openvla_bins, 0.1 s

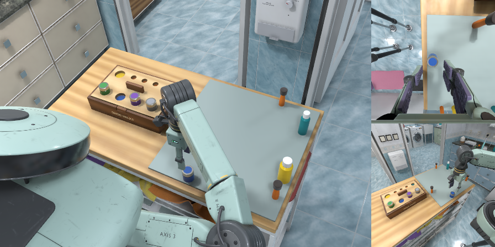R 2 96 1087, 8 65 75, 46 -70 55, 48. Base. Camera 997, -8 -65 -75

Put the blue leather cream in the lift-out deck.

128 132 133 128 128 128 101 128 128 128
